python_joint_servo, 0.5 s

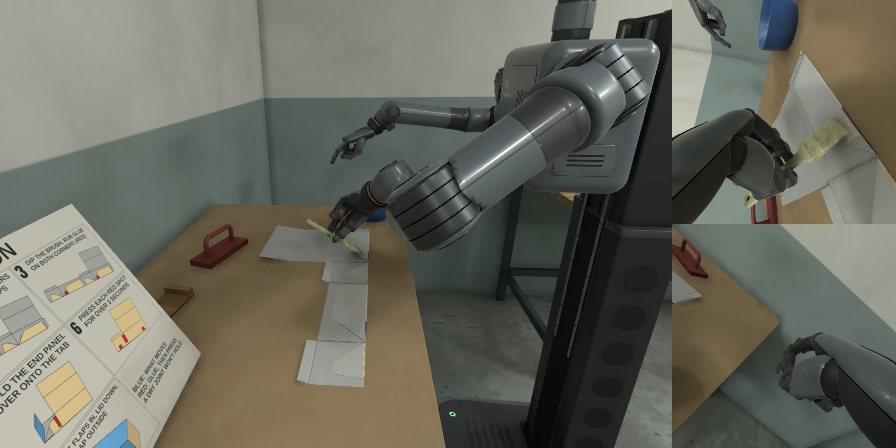R joints -20 64 19 110 71 -49 -5, 503 -514 132, 17 2 -98, 97 14 18, 0, tips 35 77 94, 30 110 121, 6 40 65, -13 37 59. L joints 53 42 -90 118 -2 -59 30, 487 -46 60, 62 21 -76, -31 95 1, 8, tips 17 -34 124, 24 -57 125, 6 -58 125, -14 -43 56. Torso joints 656. Base. Camera 358 841 440, 13 -92 -37, -99 -14 -1
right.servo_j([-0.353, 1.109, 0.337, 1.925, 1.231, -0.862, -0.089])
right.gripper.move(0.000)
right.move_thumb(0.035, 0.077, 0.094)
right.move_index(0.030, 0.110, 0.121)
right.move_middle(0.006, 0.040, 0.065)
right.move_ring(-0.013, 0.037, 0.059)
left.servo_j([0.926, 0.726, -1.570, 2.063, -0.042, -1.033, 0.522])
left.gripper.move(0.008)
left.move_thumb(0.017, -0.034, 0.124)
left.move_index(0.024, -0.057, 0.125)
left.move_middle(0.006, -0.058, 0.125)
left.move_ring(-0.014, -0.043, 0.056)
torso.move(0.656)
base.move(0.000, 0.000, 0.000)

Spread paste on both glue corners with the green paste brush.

right.servo_j([-0.351, 1.110, 0.335, 1.926, 1.229, -0.862, -0.086])
right.move_thumb(0.036, 0.077, 0.095)
right.move_ring(-0.013, 0.037, 0.060)
left.servo_j([0.923, 0.717, -1.563, 2.052, -0.040, -1.031, 0.515])
left.gripper.move(0.000)
left.move_thumb(0.020, -0.053, 0.117)
left.move_index(0.023, -0.046, 0.121)
left.move_middle(0.006, -0.051, 0.121)
